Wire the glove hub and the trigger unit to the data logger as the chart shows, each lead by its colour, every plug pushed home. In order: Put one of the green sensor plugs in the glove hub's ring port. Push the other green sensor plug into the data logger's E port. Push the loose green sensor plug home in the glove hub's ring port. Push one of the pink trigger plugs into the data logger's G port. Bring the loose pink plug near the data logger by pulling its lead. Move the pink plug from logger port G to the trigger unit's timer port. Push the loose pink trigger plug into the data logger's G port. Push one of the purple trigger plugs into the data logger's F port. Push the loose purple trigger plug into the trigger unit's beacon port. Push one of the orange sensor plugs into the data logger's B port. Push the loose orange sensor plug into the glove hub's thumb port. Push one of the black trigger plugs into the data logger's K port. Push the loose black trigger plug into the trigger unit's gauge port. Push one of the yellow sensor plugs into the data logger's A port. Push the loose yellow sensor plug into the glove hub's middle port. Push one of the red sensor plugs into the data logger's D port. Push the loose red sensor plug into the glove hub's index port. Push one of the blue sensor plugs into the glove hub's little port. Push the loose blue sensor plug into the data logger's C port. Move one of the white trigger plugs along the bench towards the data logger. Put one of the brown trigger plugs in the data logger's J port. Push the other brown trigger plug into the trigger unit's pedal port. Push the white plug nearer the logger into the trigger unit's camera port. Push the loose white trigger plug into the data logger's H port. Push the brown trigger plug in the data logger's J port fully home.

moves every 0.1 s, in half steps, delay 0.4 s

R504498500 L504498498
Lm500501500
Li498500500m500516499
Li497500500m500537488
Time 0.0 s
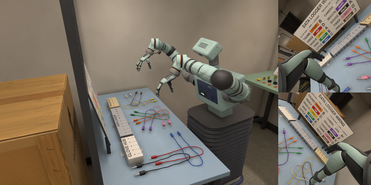C524 R508599589500600500407500463081t513490603i518589604m503590605e570581655 L534610498500600500593500537081t513510603i518411604m503410605e589572440

L502496499i496500500m501548468
Li497500500m502537463
Li498500500m502518471
Lm501505487
Lm500502494
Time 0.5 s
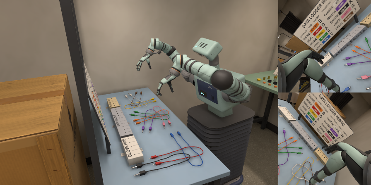C524 R508599589500600500407500463081t513490603i518589604m503590605e570581655 L534610498500600500593500537070t513510603i515411604m504446594e589572440

Lm500500496
Rm500499500
Ri498500500m500484499
Ri496500500m500463488
Ri496500500m501452468
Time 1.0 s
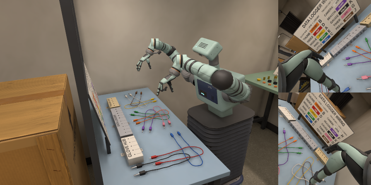C524 R508599589500600500407500463081t513490603i518589604m503590605e570581655 L534610498500600500593500537061t513511603i513411604m505464564e589572440

Ri497500500m502463463
Rm502482471
Rm501495487
Rm500498494
Rm500500496
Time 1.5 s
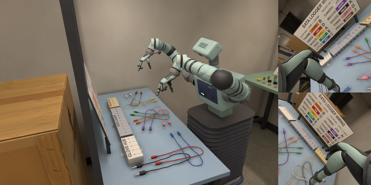C524 R508599589500600500407500463063t513490603i514589604m504541579e570581655 L534610498500600500593500537061t513511603i513411604m505463563e589572440

B505502498
B516507493
R498498494 B530512487
B541516482
B547519479
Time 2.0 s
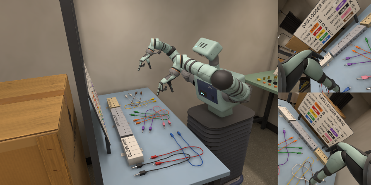C524 R508599590500600500407500463061t513489603i513589604m505537563e569581654 L534610498500600500593500537061t513511603i513411604m505463563e588572439

B547519480
B540516483
B528511487
B513506494
hold
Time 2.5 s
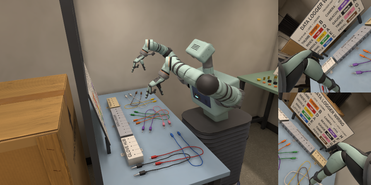C524 R492600581501600500405501469061t513489603i513589604m505537563e558582643 L511611488501600500595499531061t513511603i513411604m505463563e564573427

hold
hold
hold
hold
hold
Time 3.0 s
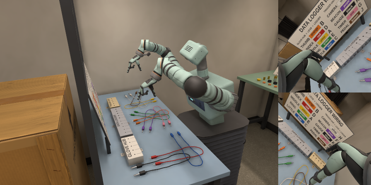C524 R489598580500600500404500472061t513489603i513589604m505537563e557581639 L507609487500600500596500528061t513511603i513411604m505463563e556572423

hold
hold
hold
hold
R501500497 L499500498
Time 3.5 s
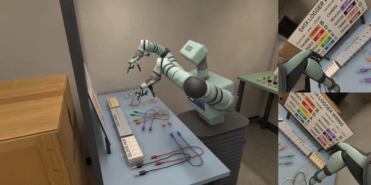C524 R488599579501600500404500472061t513489603i513589604m505537563e556581639 L506610486500600500596500528061t513511603i513411604m505463563e555572423

R502500499e499494503 L501500497e497500499
Re502484504 Le500494500
Re502478506 Le500490500
Re500476504 Le500492500
Re500474506 Le500490500
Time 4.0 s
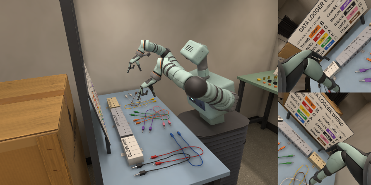C524 R488600579501600500404501472061t513489603i513589604m505537563e556581639 L505611486500600500596500528061t513511603i513411604m505463563e555572423

Re499472507 L501502497e500488500
Re499472507 Le503486501
Re498472505 Le503486501
Re498476505 L504498498e501488502
R504496498e496478506 Le503488501
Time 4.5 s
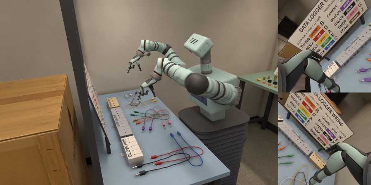C524 R488599580501600500404501472061t513489603i513589604m505537563e558573641 L506610486500600500596500528061t513511603i513411604m505463563e556568423

Re495484504 Le501490502
Re495488504 L502496499e501494502
R502496499e496492502 Le500496500
hold
L504496498
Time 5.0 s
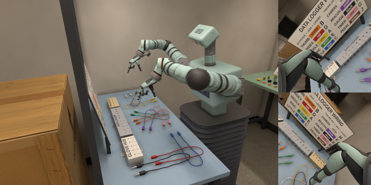C524 R488599580500600500404500472061t513489603i513589604m505537563e559565642 L506610486500600500596500528061t513511603i513411604m505463563e557563424

hold
R504494498
hold
hold
R506500493496498500500t500505501i499496501 L507496491503502503500t500495501i500505501
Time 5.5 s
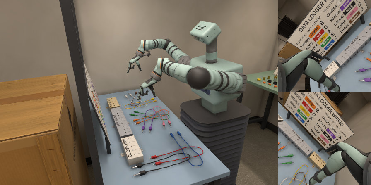C524 R488599580501600500404500472061t513489603i513589604m505537563e558564643 L506610486500600500596500528061t513511603i513411604m505463563e557563424

R507504486491496499500t500510501i499490501 L511496480506502504500t500490501i500510501
R508510477483494501500t500512501i500488501 L520498464509504507500t500489501i500511501
R510518468477490501500t500513500i500487500 L527500450515508509500t500487500i500512500
R514522460470488500500t500512500i500488500 L534500434522510512500t500488500i500513500
R514526455465486499500t500512500i500487500 L537502422526512515500t500488500i500513500
R514526455467484498500t500514500i500487500 L538504419525512513500t500487500i500513500
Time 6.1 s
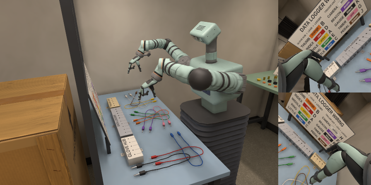C524 R489601577501600495405499470051t513496604i512582605m505537563e560563643 L507610484498600503596501527051t513504604i513419605m505463563e561565417

R512524461469486498500t500512500i500489500 L536506425525512513500t500488500i500510500
R509520468472488496500t500504500i500496500m500500499 L533506432522512512500i500505500
R508518473477490497500t501517496i502483495m500500498 L529506438521512509500t500502500
R507516475480490498500t500501500i500499500m500499500 L527508444520512507500t501492498i501512497m500500499
R507516475480490498500t500507499i501492499m500499500 L524508449518510508500t500499500i499502500m500500499
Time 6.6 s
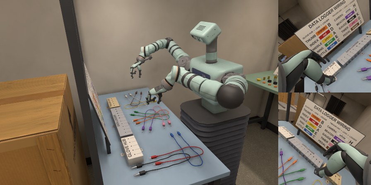C524 R492608565505594466409490459023t513514605i513563605m505537563e561562643 L516611465487596525598509518024t513486605i513437605m505463563e589576394

R507516475481490497500t501517494i502484494m500500498 L524508453518510508500t501489498i501509498
R507516475481490497500t499497501i499504501m500501500 L524508453518510508500t502477492i503519492m500500497
R506512478484490498500t500493502i499509502 L522506454518510506500t499501501i499496501m500500501
R507508484488492496500t499488503m500500502 L520506455516510507500m500500501
R504506490492496497500 L516506461514508507500i498486504
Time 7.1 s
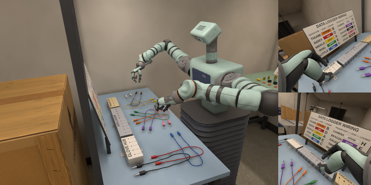C524 R493613557512585448413483453007t513524604i514553604m505536562e557567643 L523614450482588544598515509012t513479604i513446604m505463562e616575389

R502502495496498500500 L514504471510506504500i499494501
Rt500499500 L511502480507504501500t500503500
L508500488505504502500
R503496501
hold
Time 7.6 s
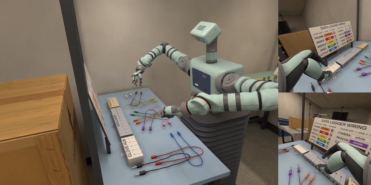C524 R494617552518578440416480449013t513521604i513557605m505537562e554572643 L528616438481579559598520504012t512478605i513443605m505463562e627571390

hold
hold
hold
R504496500 L504496500
R504494500 L504494500
L504494500
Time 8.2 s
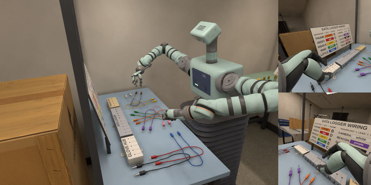C524 R494617551518578439416479449014t513521604i513558605m505537563e554572643 L529617436482577561598521503014t512480605i513442605m505463562e628571390

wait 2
R503498501
R507498495499496498500
R516500481499488498500e482530499
R523504467499480498500e475554502
R527504465499480498500e471578499
